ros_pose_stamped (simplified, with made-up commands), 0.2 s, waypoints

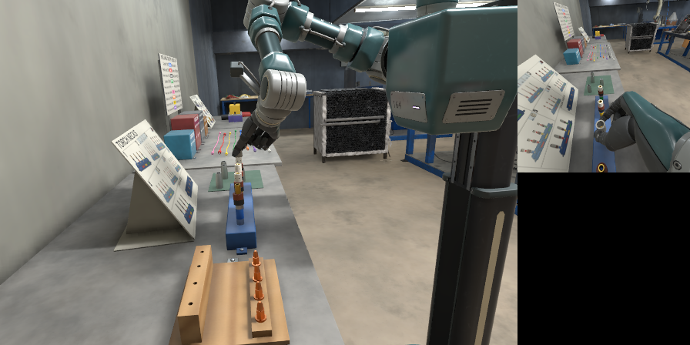R 467 -83 1016, 59 -24 -77, -36 -93 2, 7, tips 16 31 125, 15 61 125, 7 44 67, -10 41 60, -22 40 54. Base. Camera 471 667 1180, -6 -96 -29, -100 8 -5
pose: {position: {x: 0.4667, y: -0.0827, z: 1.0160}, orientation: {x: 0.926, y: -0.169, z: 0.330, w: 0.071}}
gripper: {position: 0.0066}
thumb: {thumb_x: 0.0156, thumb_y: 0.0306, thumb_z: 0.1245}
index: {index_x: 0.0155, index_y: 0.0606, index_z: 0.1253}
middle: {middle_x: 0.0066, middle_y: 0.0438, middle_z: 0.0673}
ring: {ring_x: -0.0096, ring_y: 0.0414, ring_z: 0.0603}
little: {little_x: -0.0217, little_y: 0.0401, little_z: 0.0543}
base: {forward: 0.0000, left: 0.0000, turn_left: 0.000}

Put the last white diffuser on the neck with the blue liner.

pose: {position: {x: 0.4723, y: -0.0277, z: 0.9904}, orientation: {x: 0.908, y: -0.177, z: 0.370, w: 0.081}}
gripper: {position: 0.0000}
thumb: {thumb_x: 0.0159, thumb_y: 0.0355, thumb_z: 0.1230}
index: {index_x: 0.0163, index_y: 0.0555, index_z: 0.1236}
middle: {middle_x: 0.0066, middle_y: 0.0437, middle_z: 0.0671}
ring: {ring_x: -0.0097, ring_y: 0.0406, ring_z: 0.0611}
little: {little_x: -0.0213, little_y: 0.0402, little_z: 0.0551}
base: {forward: 0.0006, left: 0.0003, turn_left: -0.001}
